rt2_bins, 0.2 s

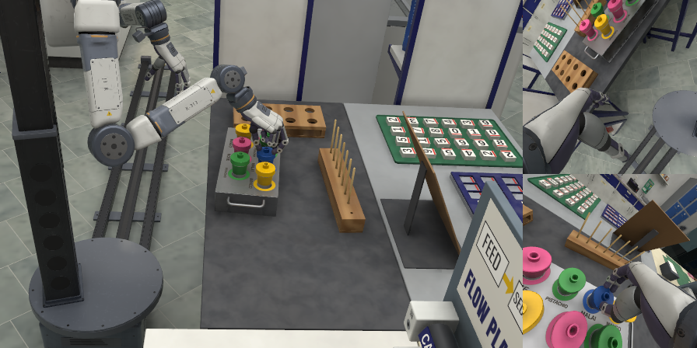R 467 -321 134, 3 -1 -100, 91 -42 3, 26, tips 15 26 124, 24 67 125, 6 67 125, -10 41 61, -21 40 55. L 266 83 130, -23 18 -96, -78 55 29, 96, tips 15 12 123, 21 -106 124, 4 -106 125, -13 -107 122, -28 -104 102. Base. Camera 1 -1544 953, 29 77 -57, 95 -30 7

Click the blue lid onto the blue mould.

0 128 128 134 128 128 128 173 128 128 128 128 128 128 129 128 128 128 128 129 128 128 129 128 128 128 128 128 128 0 128 128 128 128 128 128 128 128 128 128 128 128 128 128 128 128 128 128
